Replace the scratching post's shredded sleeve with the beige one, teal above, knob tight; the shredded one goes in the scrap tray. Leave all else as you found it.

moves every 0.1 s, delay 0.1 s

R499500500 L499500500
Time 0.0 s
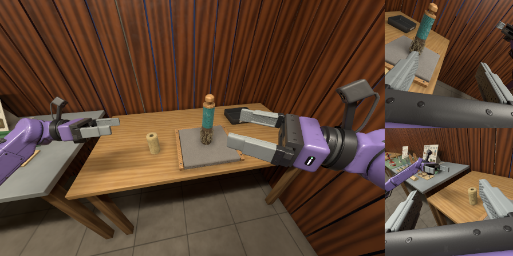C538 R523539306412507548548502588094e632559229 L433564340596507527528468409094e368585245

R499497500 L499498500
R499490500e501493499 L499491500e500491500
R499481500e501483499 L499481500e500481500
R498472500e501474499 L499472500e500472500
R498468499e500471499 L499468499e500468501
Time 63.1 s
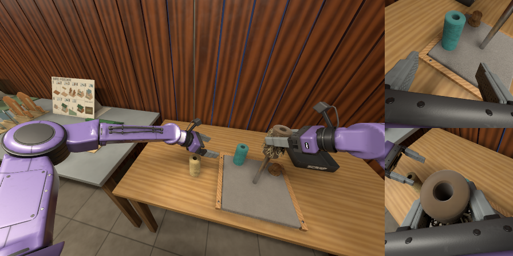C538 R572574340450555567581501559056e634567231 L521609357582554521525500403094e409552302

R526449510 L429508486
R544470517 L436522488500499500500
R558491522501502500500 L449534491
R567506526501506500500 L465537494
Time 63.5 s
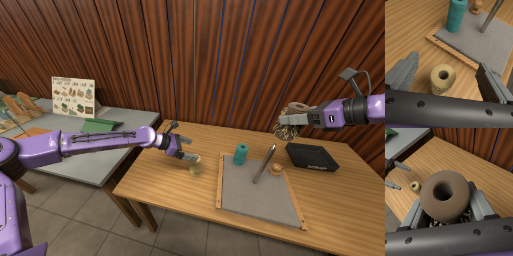C538 R579556343450555567581500559056e633561235 L499610353582553522526501403094e391556291

R570516527501511500500 L479531497
R570523527500516500500 L489520498
R567528526500521500500
R564531525500524499500
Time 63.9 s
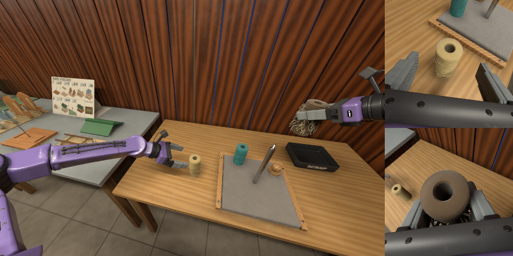C538 R600559352456554572585500552056e632562236 L490620351581554522526500403094e385562287

R560533523500526499500
R556533521500527499500
R553533519500527500500
R551532519500527500500
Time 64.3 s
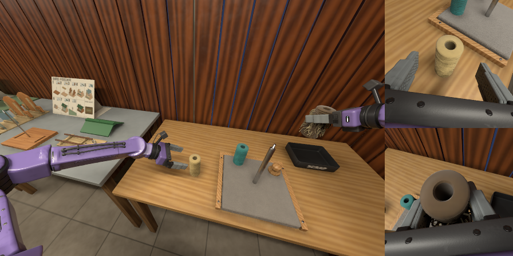C538 R620569360476555580596500528056e633564236 L490620351581554522526500403094e385562287

R551532518500527500500
R551532518501527499500
R551532517501527499500
R551532517501527499500
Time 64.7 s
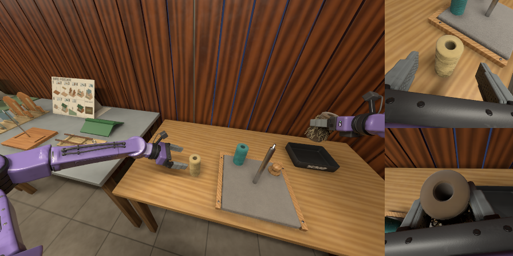C538 R636579366500555584600500499056e633565237 L490620351581554522526500403094e385562287

R551533517500526500500
R552536517501526500500
R552541517501525499500
R551547516501523499500
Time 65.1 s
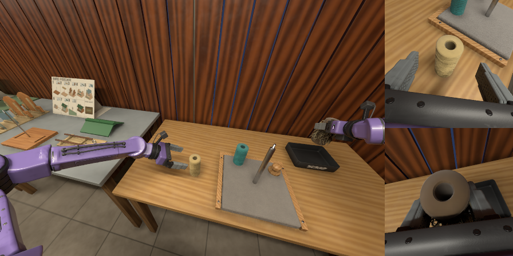C538 R653590372524555580596500471056e631563244 L490620351581554522526500403094e385562287

R547552516500518499500
R542556514500513500500
R534554512500508500500
R525547509
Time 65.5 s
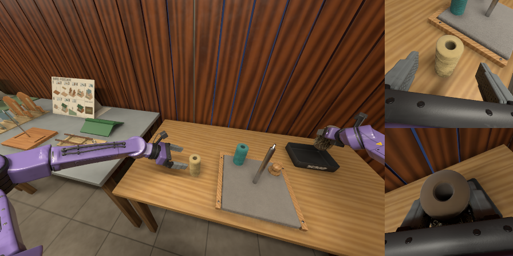C538 R669606377541555573587500451056e627564255 L490620351581554522526500403094e385562287

R515533506501502499500
R507518503
hold
R499502500
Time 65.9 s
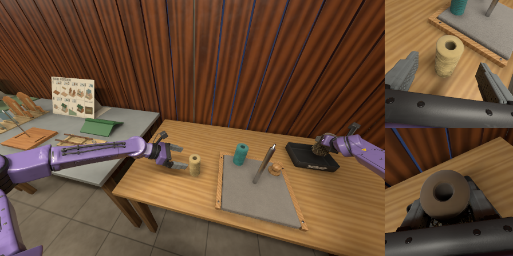C538 R676618379544554572585500448056e625569262 L490620351581554522526500403094e385562287

hold
hold
R498508500 L506507502
R497517500 L513514503
